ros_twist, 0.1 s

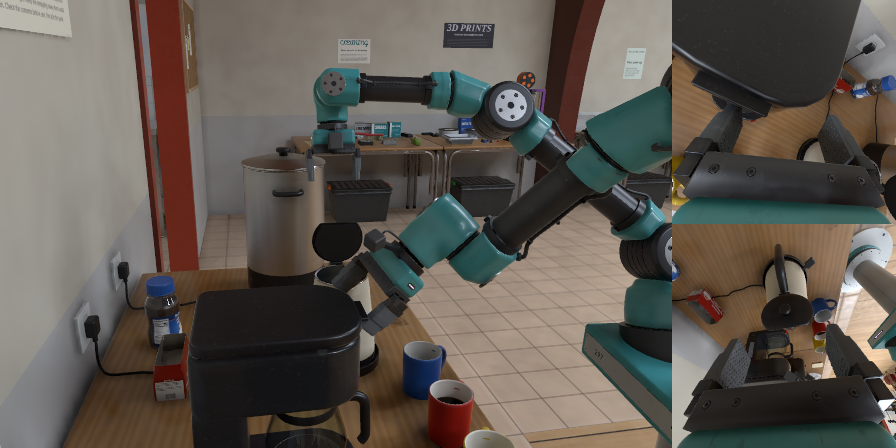R 736 -360 412, -2 23 -97, -99 -11 0, 94. L 721 60 290, 74 8 -67, 35 -89 28, 94. Camera 800 827 663, -6 -95 -30, -100 6 1

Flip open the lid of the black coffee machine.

right_twist: {linear: {x: 0.000, y: 0.000, z: 0.000}, angular: {x: 0.00, y: 0.00, z: 0.00}}
right_gripper: {position: 0.094}
left_twist: {linear: {x: 0.001, y: 0.000, z: 0.074}, angular: {x: 0.00, y: 0.00, z: 0.00}}
left_gripper: {position: 0.094}
